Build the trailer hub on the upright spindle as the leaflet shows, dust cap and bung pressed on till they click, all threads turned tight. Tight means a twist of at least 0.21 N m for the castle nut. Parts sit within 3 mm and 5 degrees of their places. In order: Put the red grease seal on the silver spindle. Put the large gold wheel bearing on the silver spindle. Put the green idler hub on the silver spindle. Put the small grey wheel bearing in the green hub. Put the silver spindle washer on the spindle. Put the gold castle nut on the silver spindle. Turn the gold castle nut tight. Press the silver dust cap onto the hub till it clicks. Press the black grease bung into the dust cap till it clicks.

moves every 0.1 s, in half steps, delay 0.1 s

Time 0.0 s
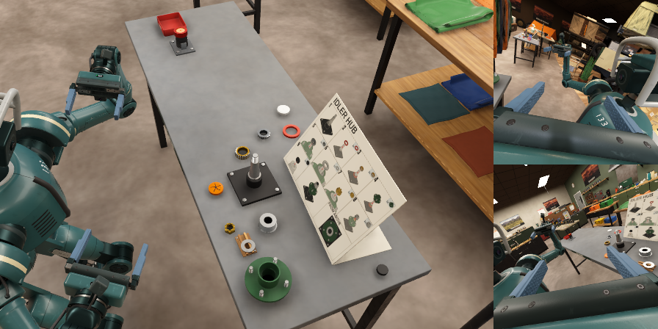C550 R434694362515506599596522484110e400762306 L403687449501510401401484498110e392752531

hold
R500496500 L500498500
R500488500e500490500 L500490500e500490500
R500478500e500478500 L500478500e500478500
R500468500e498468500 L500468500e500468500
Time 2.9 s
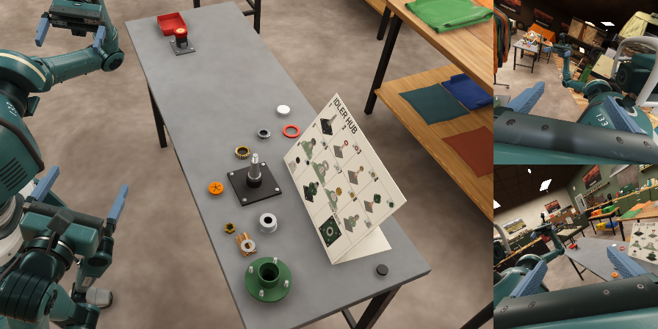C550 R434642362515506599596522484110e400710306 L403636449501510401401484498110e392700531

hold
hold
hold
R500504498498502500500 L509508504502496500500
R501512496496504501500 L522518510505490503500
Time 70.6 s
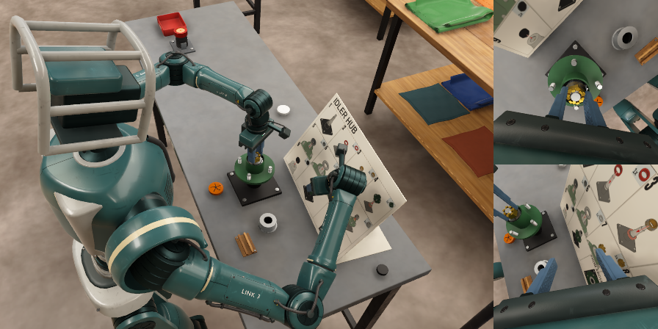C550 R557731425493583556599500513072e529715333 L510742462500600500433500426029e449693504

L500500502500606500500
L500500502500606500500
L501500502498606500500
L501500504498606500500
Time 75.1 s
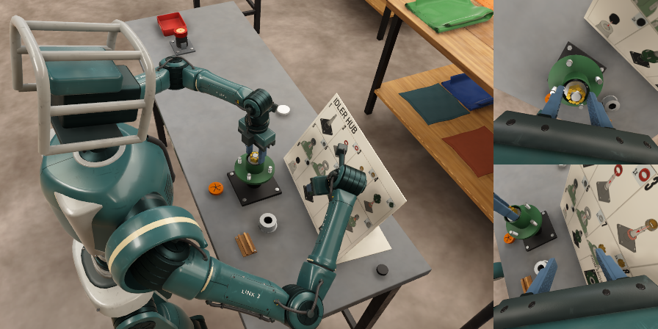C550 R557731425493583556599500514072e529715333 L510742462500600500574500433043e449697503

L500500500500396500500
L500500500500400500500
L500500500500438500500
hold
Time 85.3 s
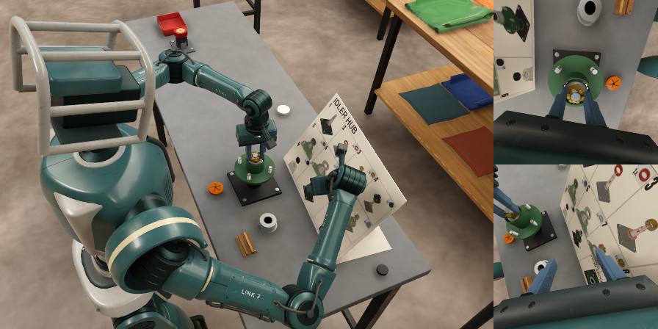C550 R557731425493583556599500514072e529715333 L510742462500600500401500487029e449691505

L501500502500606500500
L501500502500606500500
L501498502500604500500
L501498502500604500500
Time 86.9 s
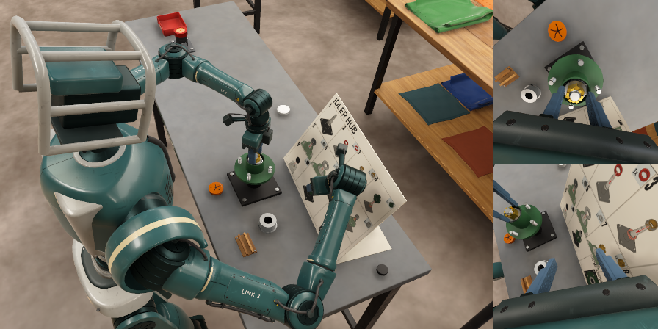C550 R557731425493583556599500514072e529715333 L510742462500600500538500593043e449687505

L500500500500474500500
L500500500500432500500
L500500500500406500500
L500500500500396500500
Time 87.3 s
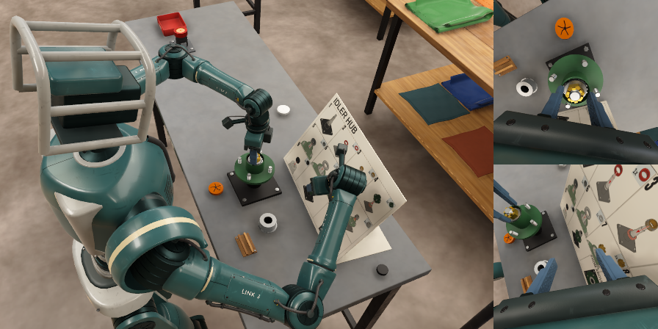C550 R557731425493583556599500514072e529715333 L510742462500600500514500599043e449687505

L500500498500394500500
L500500498500394500500
L500500500500394500500
L500500500500396500500
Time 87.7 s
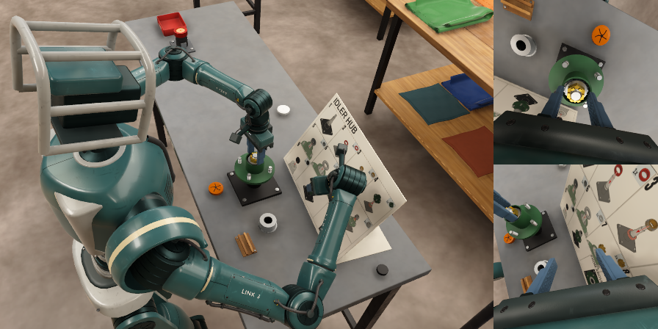C550 R557731425493583556599500514072e529715333 L511742462500600500439500579043e449689505

L500500500500394500500
L500500500500394500500e500498500
L500500500500396500500
L500500500500396500500
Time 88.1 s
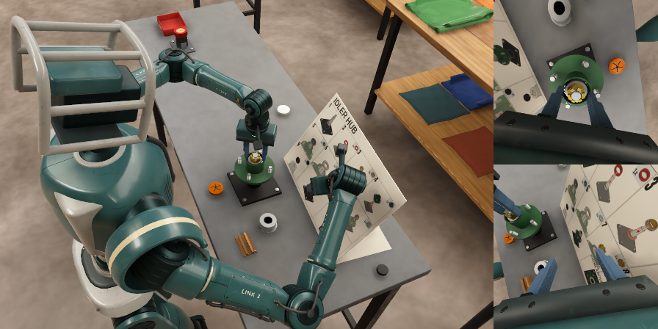C550 R557731425493583556599500514072e529715333 L510742462500600500401500510043e449690505

L500500500500394500500
L500500500500396500500
L500500500500394500500
L500500500500394500500
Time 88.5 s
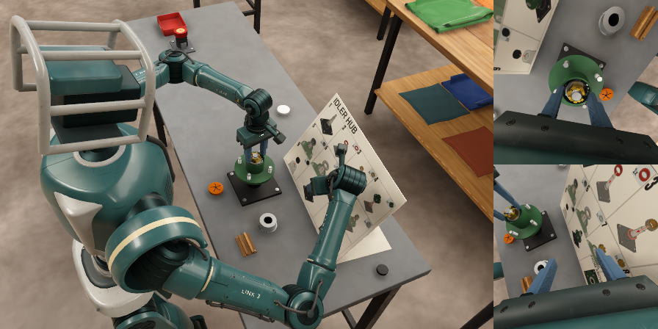C550 R557731425493583556599500513072e529715333 L510742462500600500423500436043e449691505

L500500500500396500500
L500500500500398500500
L500500500500396500500
L500500500500394500500
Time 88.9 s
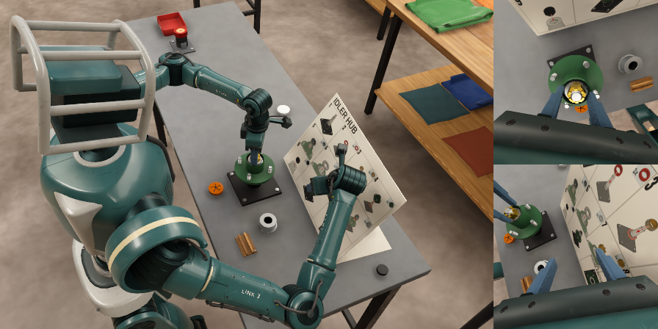C550 R557731425493583556599500513072e529715333 L510742462500600500493500400043e449694504

L500500500500394500500
L500500500500394500500
L500500500500394502500
L500500500500396502500
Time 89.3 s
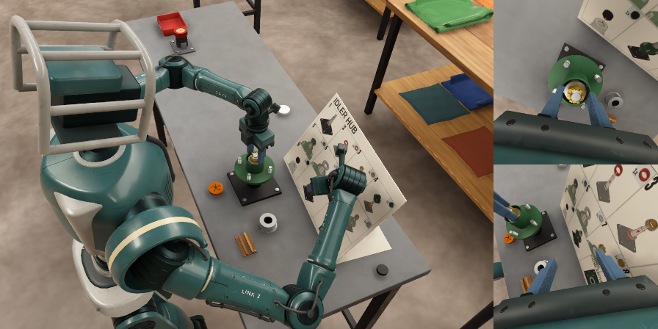C550 R557731425493583556599500513072e529715333 L510742462500600500567500426043e448696504

L500500500500394500500
L500500500500394500500
L500500500500420500500
L500500500502462500500
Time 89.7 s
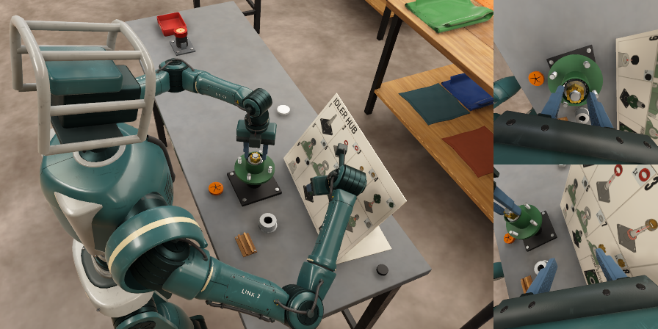C550 R557731425493583556599500513072e529715333 L510742462500600500600500498043e448699503

hold
hold
hold
L500500500498500500460
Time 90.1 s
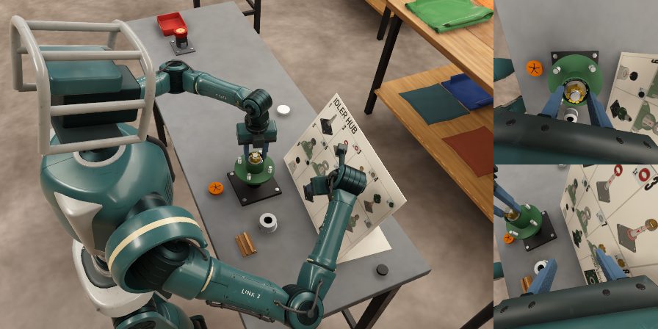C550 R557731425493583556599500513072e529715333 L510742462500600501599500514043e449700502

L500500500498500500460
L500500500500500500460
L500500500500500500466
hold
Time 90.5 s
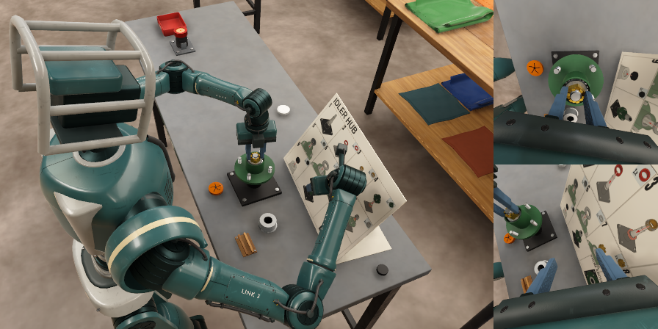C550 R557731425493583556599500514072e529715333 L510742462500600500599500514030e448700503

hold
L502500500500526500500
L502500500500568500500
L502500500500598500500
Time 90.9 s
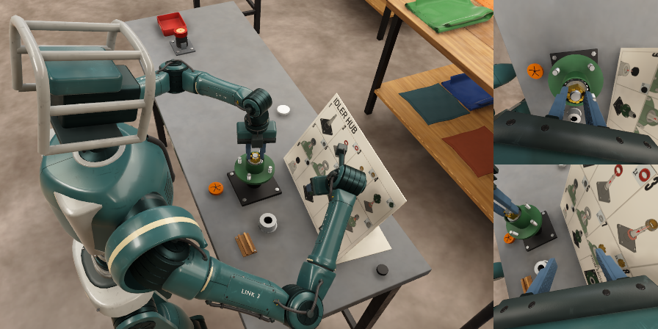C550 R557731425493583556599500514072e529715333 L510742462500600500600500499029e448699503

L502500500500606500500
L500500500500606500500
L500500500500608500500
L500500500500608500500
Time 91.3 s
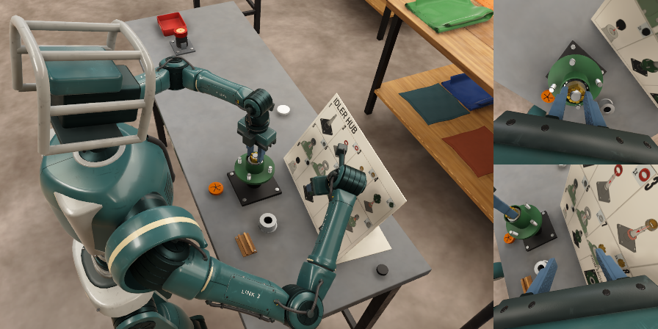C550 R557731425493583556599500513072e529715333 L510742462500600500569500427029e449697503

L500500500500608498500
L500500502500608498500
L500500502500606500500
L500500502500608500500
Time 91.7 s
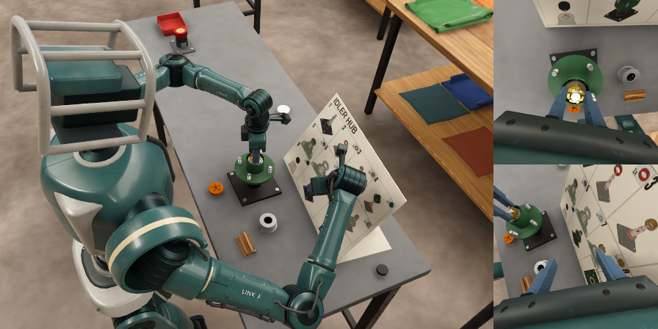C550 R557731425493583556599500513072e529715333 L510742462500600500494500400029e449694504

L500500502498608500500
L500500502498608500500
L500500502498608500500
L500500502500606500500
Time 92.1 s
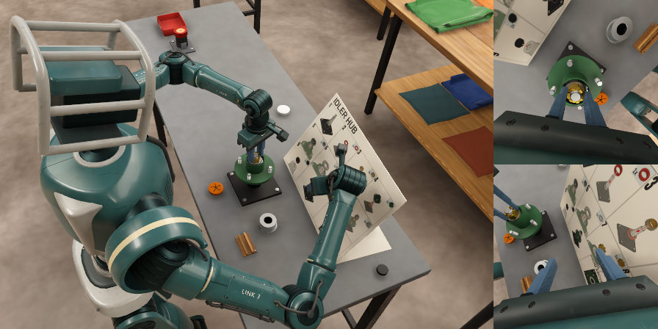C550 R557731425493583556599500513072e529715333 L510742462500600500423500437029e449692504

L500500502500608500500
L501500504500608500500
L501500504500608500500
L501500504498608500500
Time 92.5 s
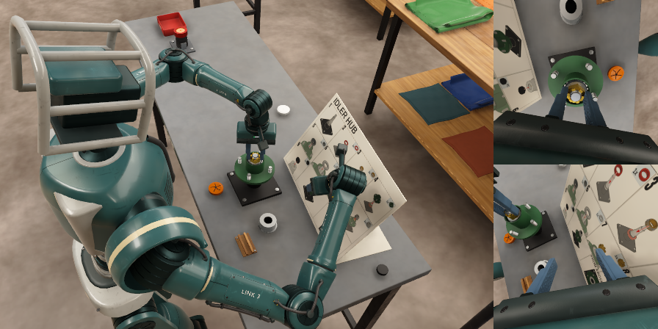C550 R557731425493583556599500513072e529715333 L510742462500600500401500513029e449690505

L501500502498608500500
L501500502500608500500
L501500502500608500500
L501500502500584500500
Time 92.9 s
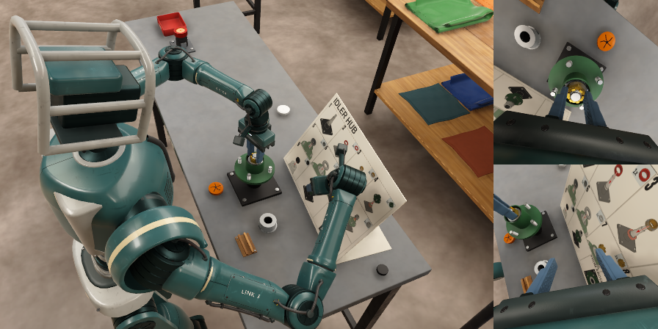C550 R557731425493583556599500514072e529715333 L510742462500600500442500582029e449689505

L501500502500542500500
hold
hold
L501500502500502500515
